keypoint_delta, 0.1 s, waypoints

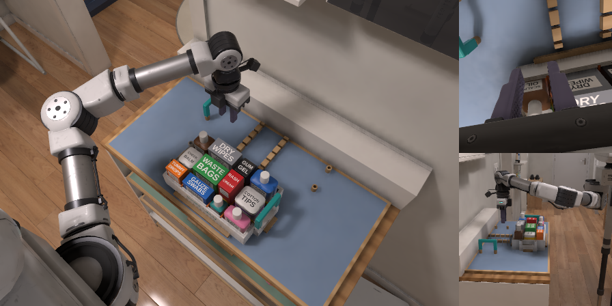R -24 747 562, 0 100 0, 77 0 -64, 29. Base. Camera 908, -2 86 51, 100 3 0

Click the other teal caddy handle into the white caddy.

R463532596499500503499500503 B500500500
